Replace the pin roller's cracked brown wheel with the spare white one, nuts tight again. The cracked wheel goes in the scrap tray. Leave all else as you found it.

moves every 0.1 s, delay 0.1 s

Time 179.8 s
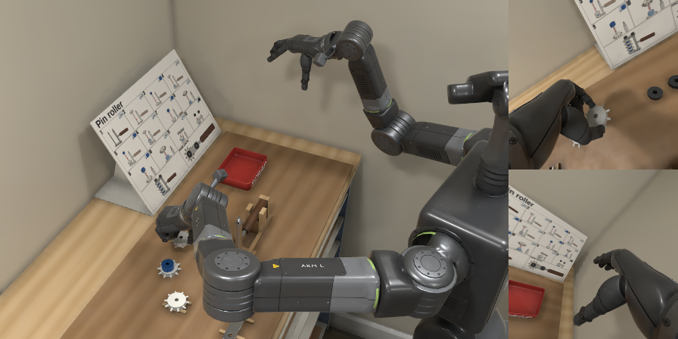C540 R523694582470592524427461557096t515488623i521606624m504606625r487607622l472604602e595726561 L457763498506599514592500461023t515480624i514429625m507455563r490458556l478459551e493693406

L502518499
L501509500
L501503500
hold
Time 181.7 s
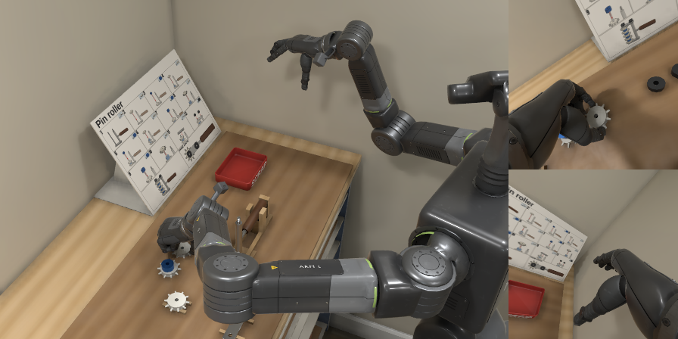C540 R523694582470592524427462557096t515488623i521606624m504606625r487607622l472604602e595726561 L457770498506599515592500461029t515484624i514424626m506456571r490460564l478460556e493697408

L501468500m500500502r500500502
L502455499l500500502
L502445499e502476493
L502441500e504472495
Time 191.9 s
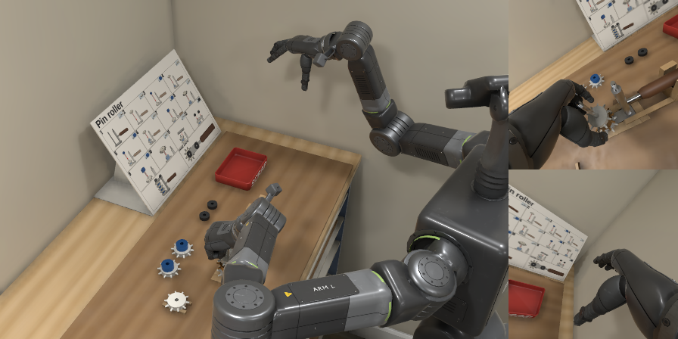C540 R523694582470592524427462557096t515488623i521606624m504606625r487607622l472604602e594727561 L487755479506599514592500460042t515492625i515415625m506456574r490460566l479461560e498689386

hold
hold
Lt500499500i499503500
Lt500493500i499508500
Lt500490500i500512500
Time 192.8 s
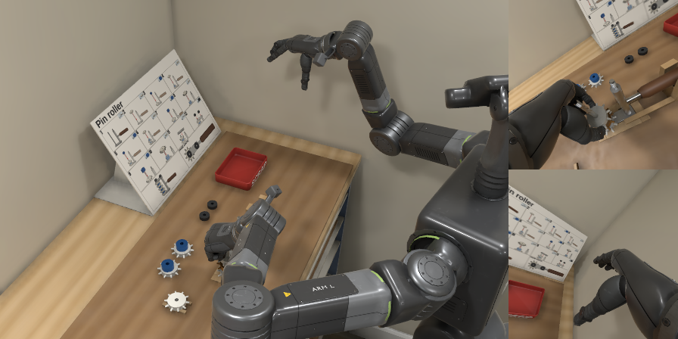C540 R523694582470592524427462557096t515488623i521606624m504606625r487607622l472604602e593727561 L487756480506599514592500460025t515482625i514428626m506456574r490460566l479461560e498689386

L501499499t501492498i502510497m500500499r500500499l500500499
Lt501482496i503518494m500500497r500500497l500500497
Lt502475494i504524492
Re504498498 L502495500i503523493m500500497r500500497e500493501
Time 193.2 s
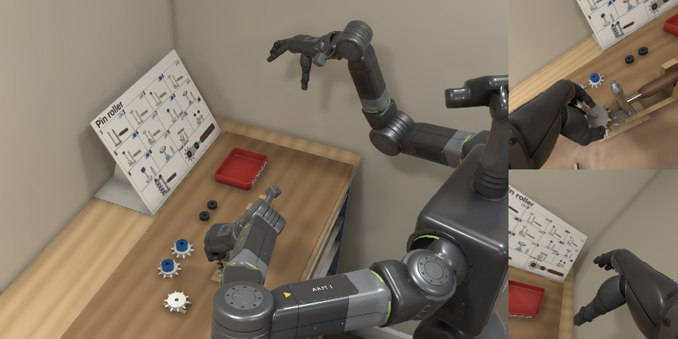C540 R523694582470592524427462557096t515488623i521606624m504606625r487607622l472604602e593727561 L487756479506599514592500460024t515482624i515430625m506456572r490460564l479460558e498689386

L502488500t501482497i502518496m500500497r500500497l501499498
L501478500t501489499i501512498m500500497l501499498
L502473500m500500497r500500497l501499498
L501465500m500500497r500500497l500500498
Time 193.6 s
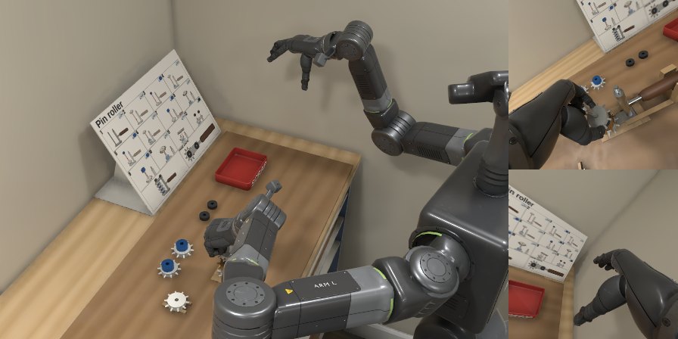C540 R523694582470592524427462557096t515488623i521606624m504606625r487607622l472604602e595726561 L487751479506599514592500461024t515482624i515430626m507456569r491460561l479460555e498687385

L501464500m500500497l500500498
L502464500t500488498m500500497r500499497l500500498e504486497
L502465500e504485498
L500469503m500499498r499499498l500499498e503486501
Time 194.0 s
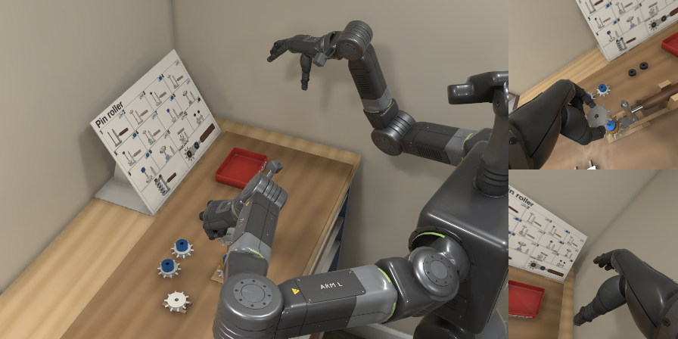C540 R523694582470592524427462557096t515488623i521606624m504606625r487607622l472604602e594726561 L487737479506599514592500461024t515482625i515430626m507456565r491459558l479459553e500682384

L496476508
L490485518
L482494529m500500499r500498499
L476501539
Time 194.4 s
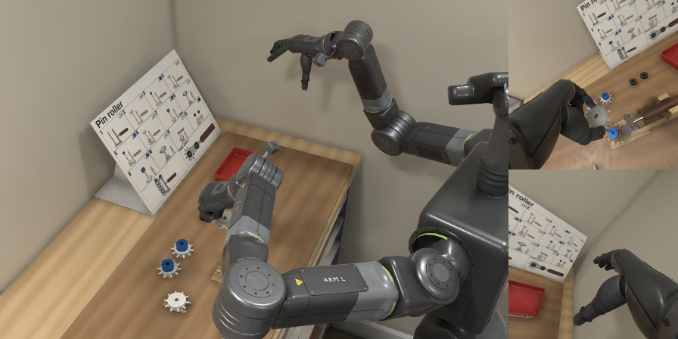C540 R523694582470592524427462557096t515488623i521606624m504606625r487607622l472604602e594726561 L484728484506599514592500460025t515482625i515430626m507455563r490459556l478459551e500677386

L473503544501499501500t501487498i502513497e491497543
L472504545501499501500t501484497i502516496e493498545
L472506544t502482496i503518495e495500546
L475515539t502479495i503521494e496507542
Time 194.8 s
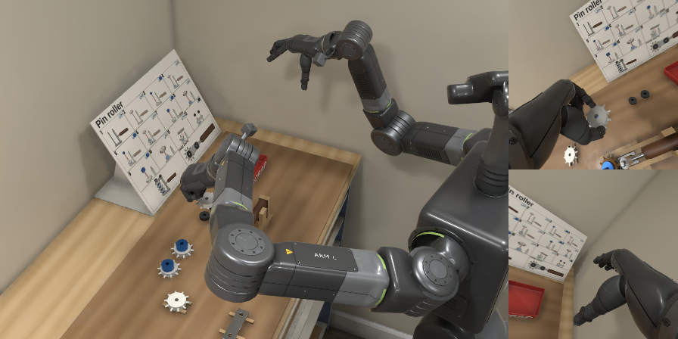C540 R523694583470592524427462557096t515488623i521606624m504606625r487607622l472604602e594726561 L472730502506599514592500461024t515482625i515430626m507455563r490457556l478458551e496676403

L479528532t502477495i503523493e496515537
L486541520t502475494i503525492e496520526
L493549510e496523515
L499553502e496524510
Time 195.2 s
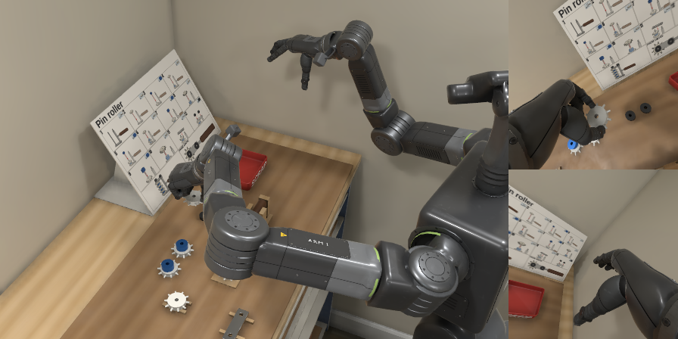C540 R523694583470592524427462557096t515488623i521606624m504606625r487607622l472604602e594726561 L464743514506599514592500461023t515481624i514430626m507455563r490457556l478458551e495680418

L501554499
L501547499t502479495i504522493
L501537500500499500500t501486497i502514496
L501526500t501489498i502512497
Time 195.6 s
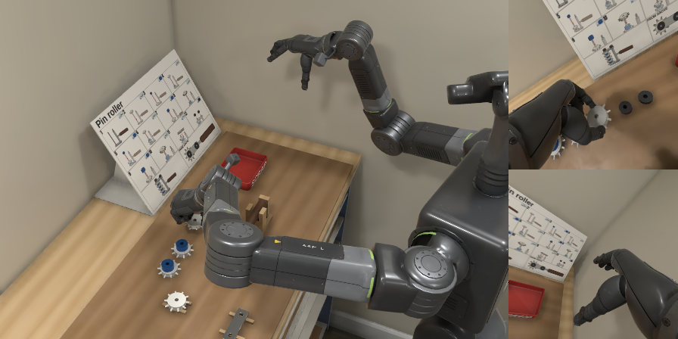C540 R523694582470592524427462557096t515488623i521606624m504606625r487607622l472604602e594726561 L464764514506599514592500461024t515481624i515430626m507455563r490457556l478458551e493690421

L501516499
L501508499
hold
hold
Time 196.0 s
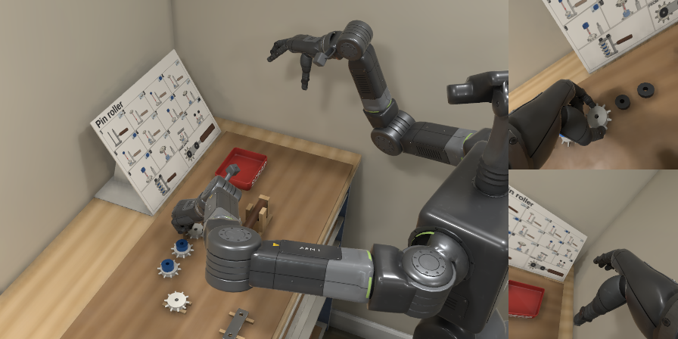C540 R523694582470592524427462557096t515488623i521606624m504606625r487607622l472604602e594726561 L464770514506599514592500462025t515482624i515430625m507455563r490457556l478458551e493695423

hold
L501499500t500494499i500506499
Lt499500500i500501500
Lt500501500i500499500
Lt500501500i500498500
Lt500502500i500498500
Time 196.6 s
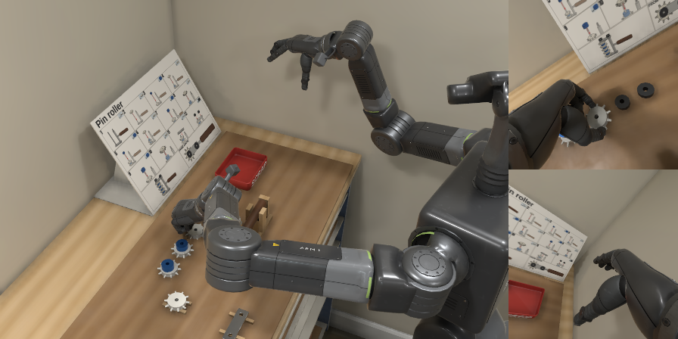C540 R523694583470592524427462557096t515488623i521606624m504606625r487607622l472604602e594726561 L463770514506599514592500462027t514484624i515429626m507455563r490457556l478458551e493695423

Lt500503500i500497500
hold
Lt501500500i500496500m500501504r500500503l500500502
Lt500498500m500501506r500501504l500501503
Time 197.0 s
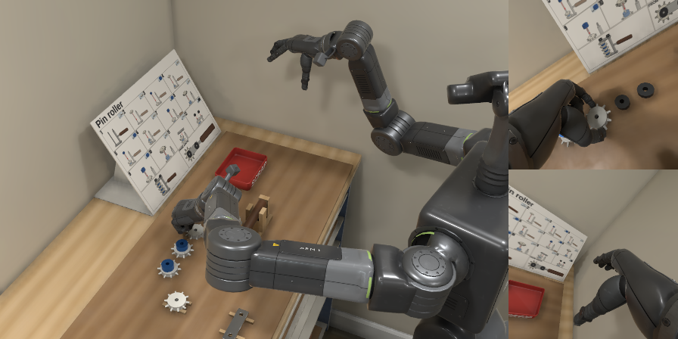C540 R523694582470592524427462557096t515488623i521606624m504606625r487607622l472604602e594726561 L464770514506599514592500462031t514487624i515426626m507455563r490457556l478458551e493695423

Lt500497500m500500507r500502507l501502506
Lm500500506
Lm500500506r500500504l500500503
L501494499r500500502l500500502
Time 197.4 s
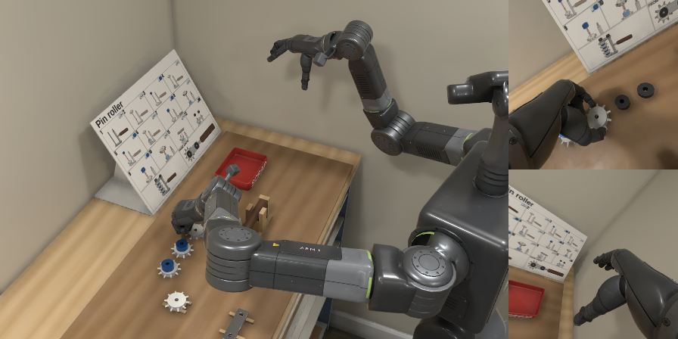C540 R523694582470592524427462557096t515488623i521606624m504606625r487607622l472604602e594726561 L464770514506599514592500462029t515484624i515423626m507456571r490459563l479461557e493695423

L501485499r500500502l500500502e500491499
L501471499e501482496
L501458499
L501448500r500501501
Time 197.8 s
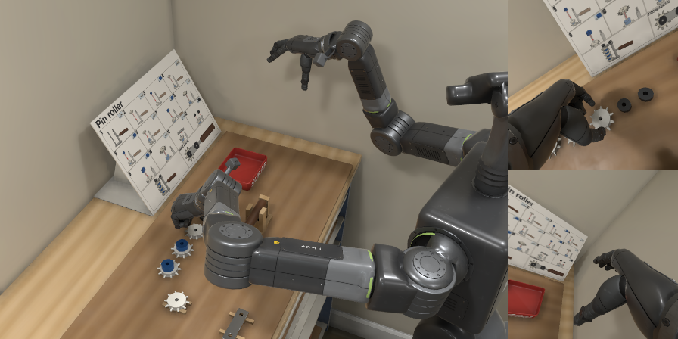C540 R523694583470592524427462557096t515488623i521606624m504606625r487607622l472604602e594726561 L464763514506599515592500462029t515484624i515423626m507456574r490459565l479460559e493692422

L502447499
L503446497e504475491
L507448491e504476488
L514456480501500500500e504480476
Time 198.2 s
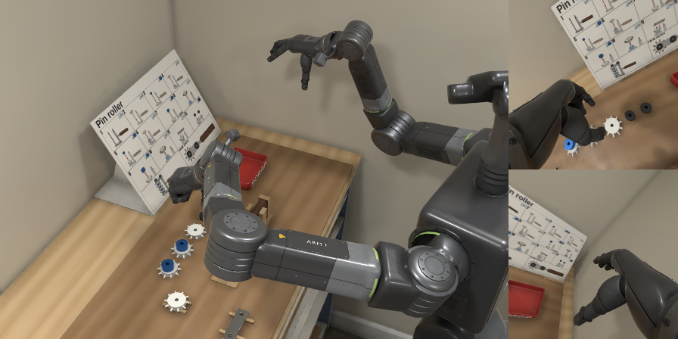C540 R523694583470592524427462557096t515488623i521606624m504606625r487607622l472604602e595726561 L464741513506599515592500462029t515484624i515423626m507456574r490460566l479460559e494682419

L521467468503500499500e504485462
L527482458503500498500
L530489454503500498500
L531494454503501498500
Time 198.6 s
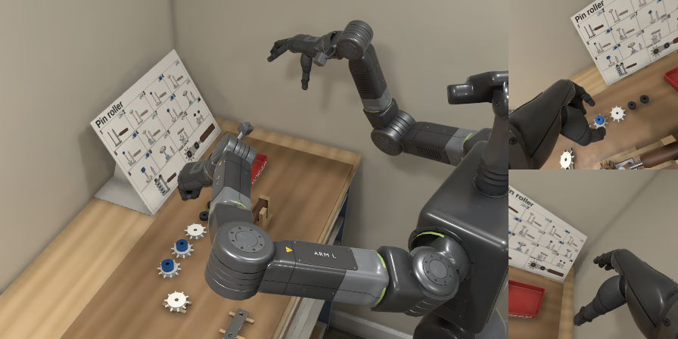C540 R523694582470592524427461557096t515488623i521606624m504606625r487607622l472604602e594726561 L473730500507598518593501462029t515484624i515423626m507456574r490460566l479460559e496676404

L530497455503500498500
L527500461503500498500
L522507469e510509467
L514517481
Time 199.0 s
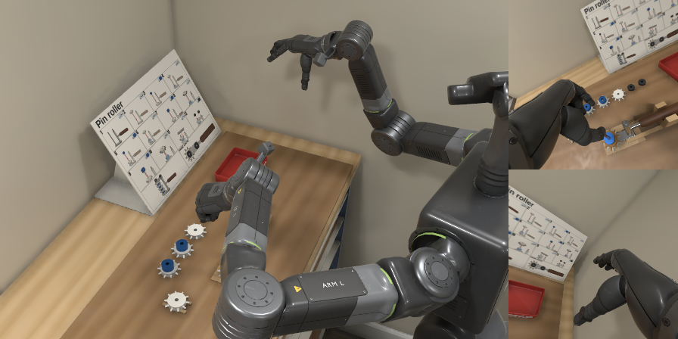C540 R523694582470592524427462557096t515488623i521606624m504606625r487607622l472604602e594726561 L484729483509597523593501462029t515484624i515423626m507456574r490460566l479460559e500680384

L507529491
L503538498500500499500
L501541500
L501540500
